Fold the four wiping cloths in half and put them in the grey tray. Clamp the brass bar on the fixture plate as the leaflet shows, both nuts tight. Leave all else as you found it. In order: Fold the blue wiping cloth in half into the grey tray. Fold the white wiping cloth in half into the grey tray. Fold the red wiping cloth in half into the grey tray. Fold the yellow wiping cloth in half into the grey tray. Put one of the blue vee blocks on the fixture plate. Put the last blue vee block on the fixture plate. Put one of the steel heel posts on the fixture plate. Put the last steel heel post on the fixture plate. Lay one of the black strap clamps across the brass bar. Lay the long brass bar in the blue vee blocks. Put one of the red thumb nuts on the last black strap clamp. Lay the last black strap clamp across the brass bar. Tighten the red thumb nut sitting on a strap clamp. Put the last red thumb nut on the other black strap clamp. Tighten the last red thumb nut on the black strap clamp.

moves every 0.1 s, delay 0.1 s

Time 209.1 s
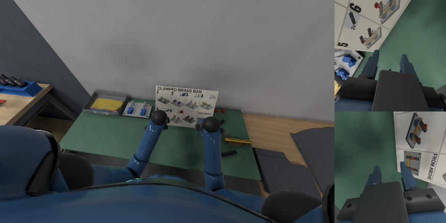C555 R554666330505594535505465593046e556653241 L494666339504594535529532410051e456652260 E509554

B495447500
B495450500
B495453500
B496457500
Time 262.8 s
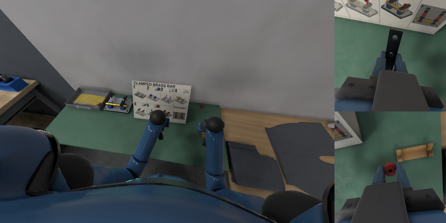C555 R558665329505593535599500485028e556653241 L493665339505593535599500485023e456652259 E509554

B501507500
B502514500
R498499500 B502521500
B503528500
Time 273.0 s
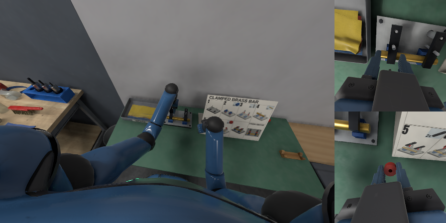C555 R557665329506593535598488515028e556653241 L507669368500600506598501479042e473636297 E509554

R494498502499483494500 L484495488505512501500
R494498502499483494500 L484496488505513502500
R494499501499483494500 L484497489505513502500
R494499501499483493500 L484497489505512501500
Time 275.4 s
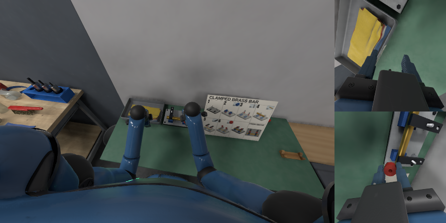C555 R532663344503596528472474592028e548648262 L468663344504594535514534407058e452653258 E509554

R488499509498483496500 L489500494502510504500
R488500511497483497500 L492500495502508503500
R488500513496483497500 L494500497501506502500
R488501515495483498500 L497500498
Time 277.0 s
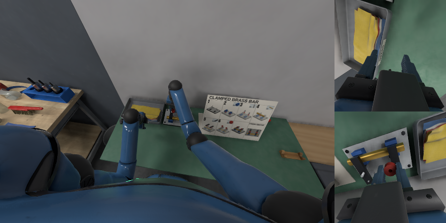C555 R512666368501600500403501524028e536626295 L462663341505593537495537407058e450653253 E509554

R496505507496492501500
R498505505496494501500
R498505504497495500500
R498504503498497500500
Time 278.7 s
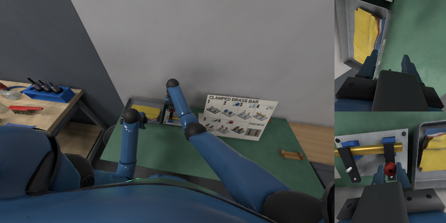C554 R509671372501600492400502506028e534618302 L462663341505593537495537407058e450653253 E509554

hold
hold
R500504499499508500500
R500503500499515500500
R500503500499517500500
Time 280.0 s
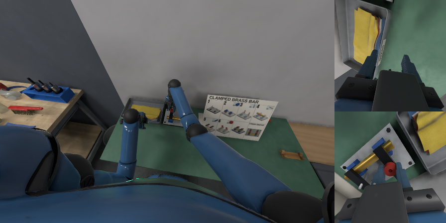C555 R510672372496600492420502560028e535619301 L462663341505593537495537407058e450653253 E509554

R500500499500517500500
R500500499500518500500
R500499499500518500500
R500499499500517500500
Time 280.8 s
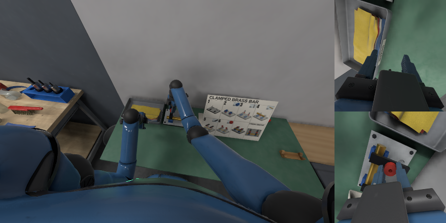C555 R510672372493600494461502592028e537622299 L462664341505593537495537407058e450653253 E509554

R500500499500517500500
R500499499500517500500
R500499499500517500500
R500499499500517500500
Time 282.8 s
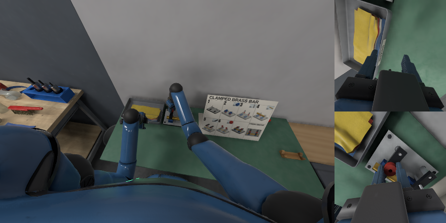C555 R509672372493600506580502560028e537628293 L462664341505593537495537407058e450653253 E509554

R500500499500517500500
R500499499500517500500
R500499499500516500500
R500499499500510500500
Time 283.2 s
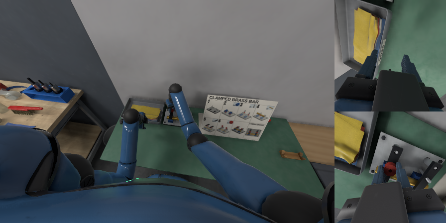C555 R510672372495600508593502536028e537628293 L462663341505593537495537407058e450653253 E509554

hold
hold
R500500499500507500500
R500500499500515500500
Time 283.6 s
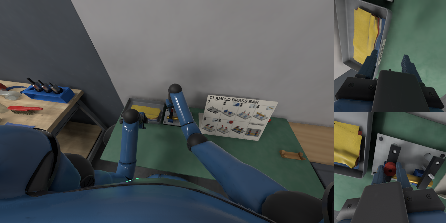C555 R510672372496600508596502528028e537628293 L462664341505593537495537407058e450653253 E509554

R500500499500517500500
R500500499499517500500
R500500499499517500500
R500500499500517500500
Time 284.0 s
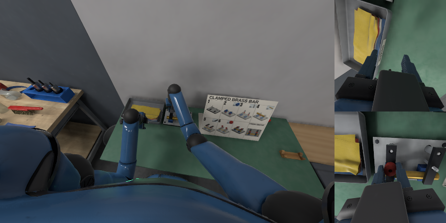C555 R510672372498600509600502504028e536628293 L462663341505593537495537407058e450653253 E509554

R500500499500517500500
R500499499500518501500
R500499499500518501500
R500499499500517500500
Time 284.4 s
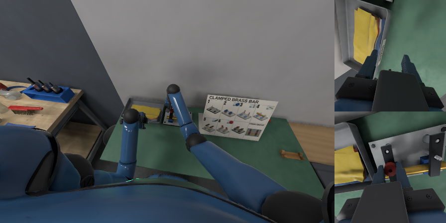C555 R510672372500600509597502478028e536628292 L462664341505593537495537407058e450653253 E509554

R500500499500517500500
R500500499500517500500
R500499499499517500500
R500499499499517500500
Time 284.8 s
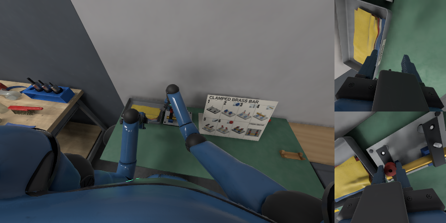C555 R510672372502600509588502453028e535628293 L462663341505593537495537407058e450653253 E509554

R500499499500517500500
R500499499500517500500
R500499499500517500500
R500499499500517500500
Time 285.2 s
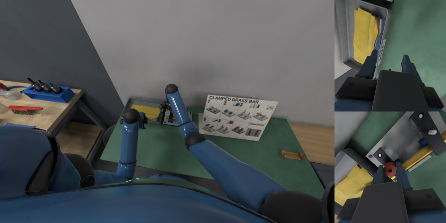C555 R510672372505600508573502431028e534627293 L462664341505593537495537407058e450653253 E509554

R500499499500517500500
R500499499500517500500
R500499499500517500500
R500499499500518500500
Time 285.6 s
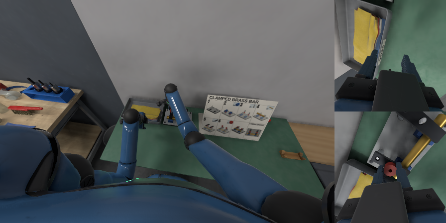C555 R510672372507600507552502415028e534626294 L462664341505593537495537407058e450653253 E509554

R500499499500518500500
R500499499500517500500
R500499499499517500500
R500499499499517500500
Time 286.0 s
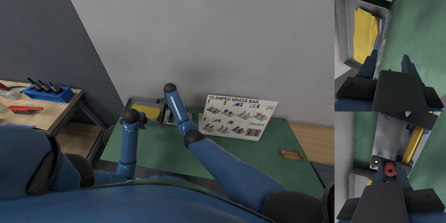C555 R510672372508600505528503404028e533624295 L462664341505593537495537407058e450653253 E509554

R500500499500517500500
R500500499500517500500
R500499499500517500500
R500499499500517501500
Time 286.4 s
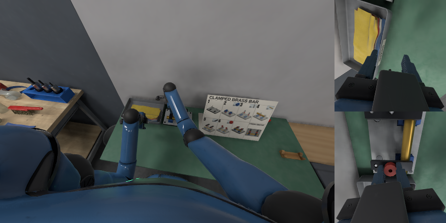C555 R510672372509600502502502400028e532623297 L462664341505593537495537407058e450653253 E509554

R500499499500517501500
R500499499500517500500
R500499499500517500500
R500499499500518500500
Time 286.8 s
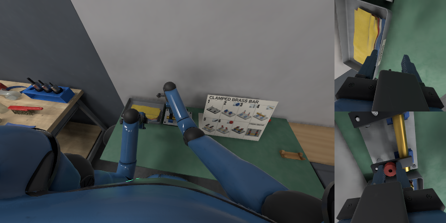C555 R510672372509600500475502403028e532622298 L462664341505593537495537407058e450653253 E509554

R500499499500518500500
R500499499500517500500
R500499499500517500500
R500499499499517500500
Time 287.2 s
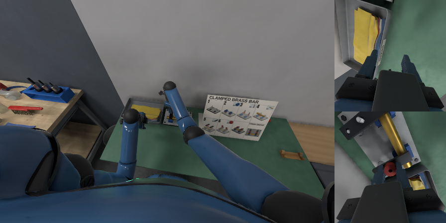C555 R510672372509600498450502413028e532620299 L462664341505593537495537407058e450653253 E509554

R500499499499517500500
R500499499500517500500
R500500498500517500500
R500500498500516500500
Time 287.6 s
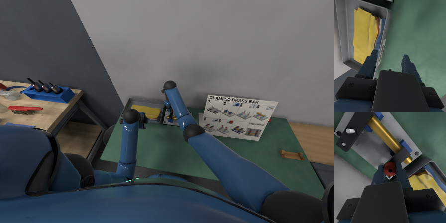C555 R510672372508600495429502429028e532619300 L462664341505593537495537407058e450653253 E509554

R500500499500510500500
hold
R500499499
hold
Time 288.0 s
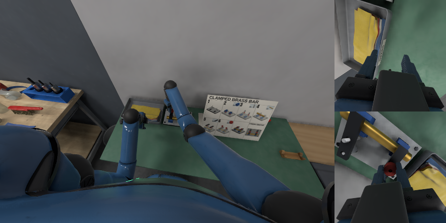C555 R510672372507600494419502441028e532619300 L462664341505593537495537407058e450653253 E509554

R500499499500500500514
hold
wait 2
R500499500500498501500
R500499500503495504500
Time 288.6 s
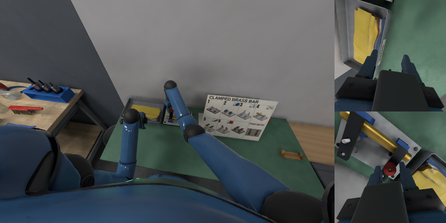C555 R510672372507600494419502441042e532619300 L462663341505593537495537407058e450653253 E509554

R500499500505490507500
R500500500504483505500
R501500500502475502500
R500499500500463500500
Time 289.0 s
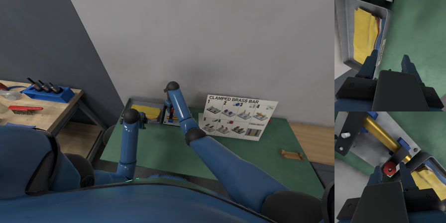C555 R510672372500600500429500429042e535623297 L462663341505593537495537407058e450653253 E509554

R500500500500453500500
R499500500500449500500
R500500500500448500500
R500499500500448500500
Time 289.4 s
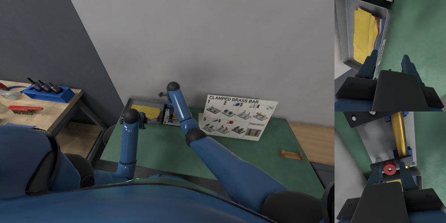C555 R510672372500600500487500401042e535624297 L462664341505593537495537407058e450653253 E509554

R500500499500448500500
R500500499500448500500
R500500500500448499500
R500500500500448499500
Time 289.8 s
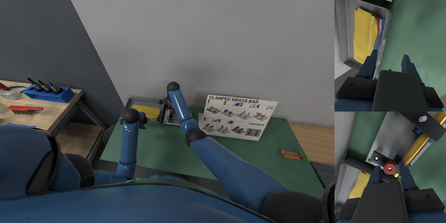C555 R509672372500600500561500421042e535624297 L462663341505593537495537407058e450653253 E509554

R500499500500448500500
R500499500500448500500
R500500500500448500500
R500500499500448500500
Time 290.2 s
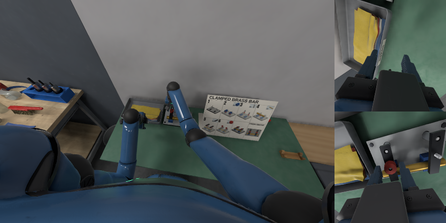C555 R510672372500600500599500488042e535624297 L462663341505593537495537407058e450653253 E509554

R500500500500448500500
R500500500500448500500
R500499500500448500500
R500499499500448500500
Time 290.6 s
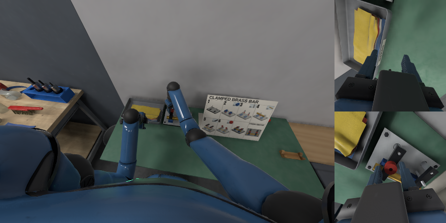C555 R509672372499600500578500562042e535624297 L462663341505593537495537407058e450653253 E509554

R500500500500448500500
R500500500500448499500
R500499500500448500500
R500499500500448500500
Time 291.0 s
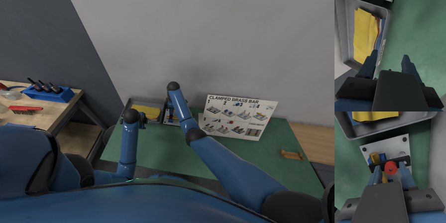C555 R510672372500600500511500599042e535623297 L462663341505593537495537407058e450653253 E509554

R500500500501448500500
R500500499501448500500
R500500499500450500500
R500500500500459500500
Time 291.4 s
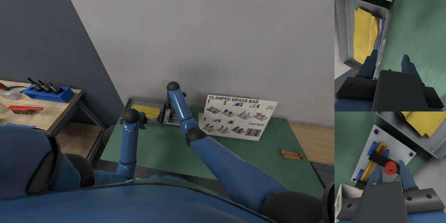C555 R510672372500600500437500577042e535623297 L462663341505593537495537407058e450653253 E509554

R500499500500470500500
R500499500500484500500
hold
hold
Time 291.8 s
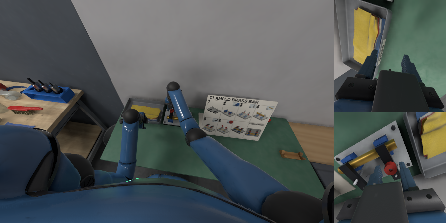C555 R510672372500600500409500541042e535623297 L462663341505593537495537407058e450653253 E509554

R500501500500501500497
R500503500
R500503500500501500500
R501503500500502500500
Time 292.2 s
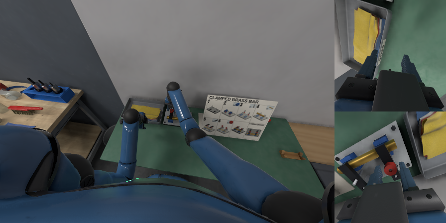C555 R509673372500600500409500541042e535623297 L462663341505593537495537407058e450653253 E509554

hold
hold
R500500500500500500461
hold
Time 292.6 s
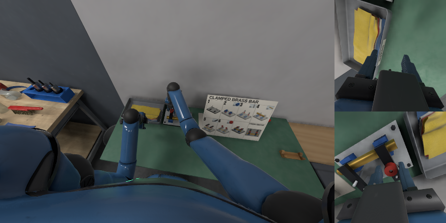C555 R510674372500600500409500543039e535623297 L462663341505593537495537407058e450653253 E509554

R500499499
hold
hold
hold
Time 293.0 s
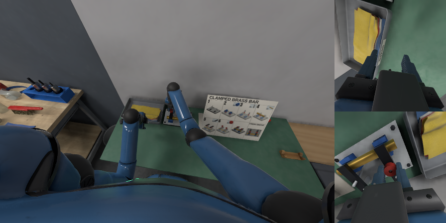C555 R510674372500600500409500542028e535623297 L462664341505593537495537407058e450653253 E509554

hold
R500501499500504500500
R500503499500509500500
R500503499500513500500
R500503499500517500500
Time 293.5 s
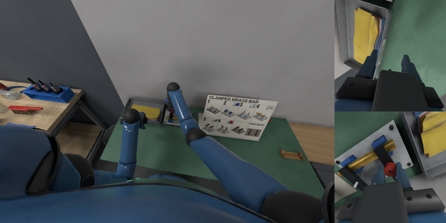C555 R510674373500600500412500548028e535623297 L462663341505593537495537407058e450653253 E509554

R500503499500523500500
R500503499500529500500
R500503499500532500500
R500503499500533500500
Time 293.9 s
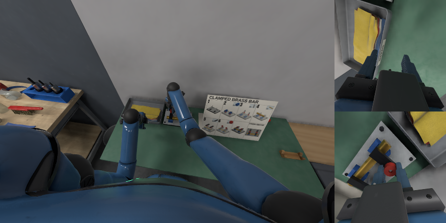C555 R510674373500600500433500574028e535623297 L462664341505593537495537407058e450653253 E509554

R500503499500533500500
R500503499500533500500
R500503499500533500500
R500503499500533500500
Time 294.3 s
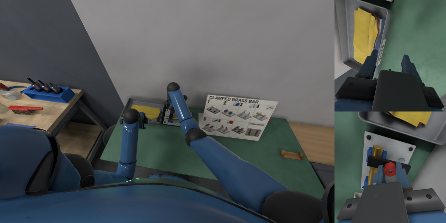C555 R510674373500600500476500597028e535623297 L462663341505593537495537407058e450653253 E509554

R500503499500533500500
R500503499500533500500
R500503499500533500500
R500503499500532500500
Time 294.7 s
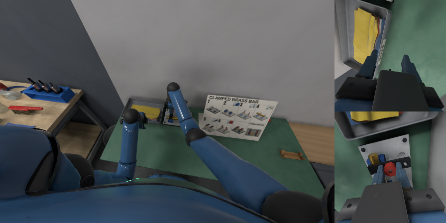C555 R510674373500600500525500597028e535623297 L462663341505593537495537407058e450653253 E509554

R500503499500526500500
R500503499500519500500
R500503499500510500500
hold
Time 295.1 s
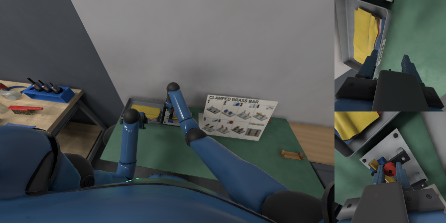C555 R510674373500600500560500580028e535623297 L462663341505593537495537407058e450653253 E509554

hold
R500503499500509500500
R500503499500520500500
R500503499500530500500
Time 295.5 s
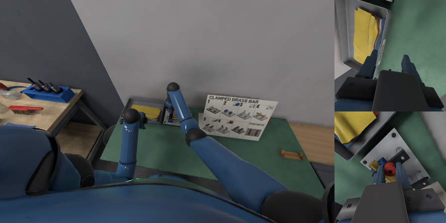C555 R510674373500600500566500575028e535623297 L462663341505593537495537407058e450653253 E509554

R500503499500538500500
R500503499500542500500
R500502499500543500500
R500502499500543500500
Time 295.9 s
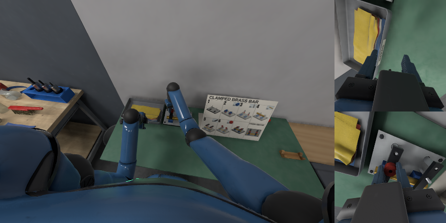C555 R510674373500600500595500531028e535623297 L462663341505593537495537407058e450653253 E509554

R500502499500542500500
R500502499500542501500
R500502499500543501500
R500502499500543500500
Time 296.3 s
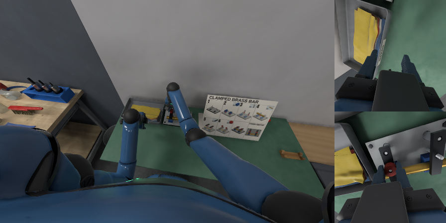C555 R510674373500600500595500469028e535623297 L462663341505593537495537407058e450653253 E509554

R500502499500543500500
R500502499500543500500
R500502499500542500500
R500502499500543500500
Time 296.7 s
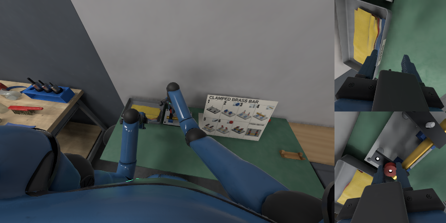C555 R510674373500600500557500418028e535623297 L462663341505593537495537407058e450653253 E509554

R500502499500543500500
R500502499500543500500
R500502499500543500500
R500502499500543500500
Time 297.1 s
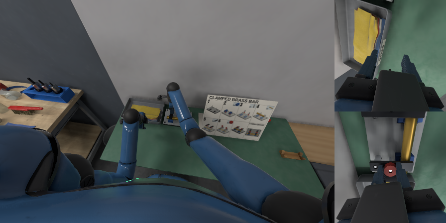C555 R510674373500600500496500400028e535623297 L462663341505593537495537407058e450653253 E509554

R500502499500542500500
R500502499500542500500
R500502499500541500500
R500502499500534500500
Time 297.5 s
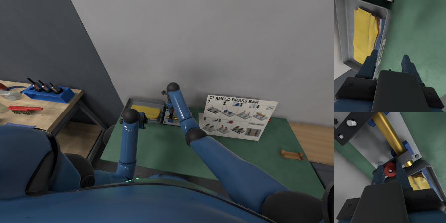C555 R510674373500600500438500422028e535623297 L462663341505593537495537407058e450653253 E509554

R500502499500525500500
R500502499500514500500
hold
hold
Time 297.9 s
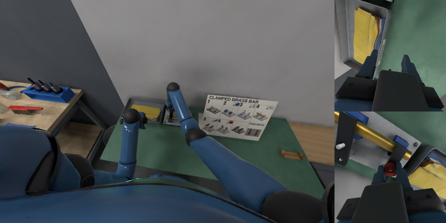C555 R510674373500600500413500450028e535623297 L462663341505593537495537407058e450653253 E509554

R500501499
R500500499500500500511
hold
hold
hold
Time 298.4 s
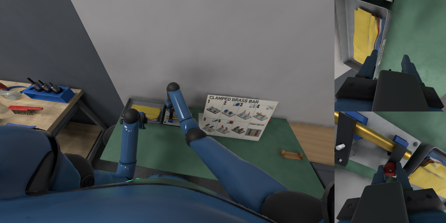C555 R510674372500600500413500451028e535623297 L462664341505593537495537407058e450653253 E509554

hold
hold
R500500500500498500500
R500500501500489500500
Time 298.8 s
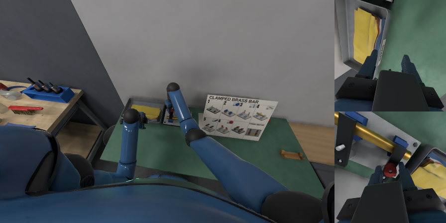C555 R510674372500600500413500451039e535623297 L462663341505593537495537407058e450653253 E509554

R500499501500478500500
R500499500500465500500
R500500499500455500500
R500500499500451500500
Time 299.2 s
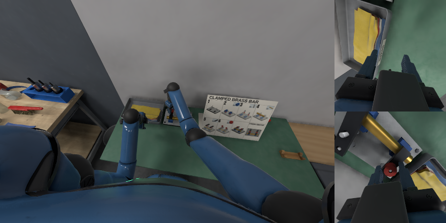C555 R510674372500600499433500426039e535623297 L462663341505593537495537407058e450653253 E509554

R500500500500450500500
R500500500500450500500
R500499500500449500500
R500499500500449500500
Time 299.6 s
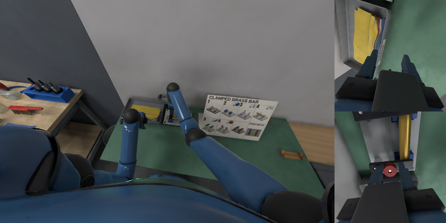C555 R510674372501600500502500400039e535623297 L462663341505593537495537407058e450653253 E509554

R500500500500450500500
R500500500500450500500
R500500500500449500500
R500500500500449500500
